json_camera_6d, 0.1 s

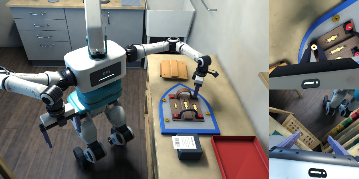R -314 214 991, -2 75 66, 79 -39 47, 128. L 399 31 1438, -2 75 66, -37 61 -70, 26. Base. Camera 1829, 2 -75 -66
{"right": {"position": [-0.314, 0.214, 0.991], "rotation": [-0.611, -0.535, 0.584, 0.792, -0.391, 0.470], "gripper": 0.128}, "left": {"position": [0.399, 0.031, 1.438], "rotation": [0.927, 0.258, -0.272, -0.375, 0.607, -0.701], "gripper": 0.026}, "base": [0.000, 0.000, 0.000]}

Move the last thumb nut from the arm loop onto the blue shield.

{"right": {"position": [-0.314, 0.214, 0.991], "rotation": [-0.611, -0.535, 0.584, 0.792, -0.391, 0.470], "gripper": 0.128}, "left": {"position": [0.399, 0.031, 1.438], "rotation": [1.000, 0.023, 0.009, -0.009, 0.661, -0.750], "gripper": 0.000}, "base": [0.000, 0.000, 0.000]}
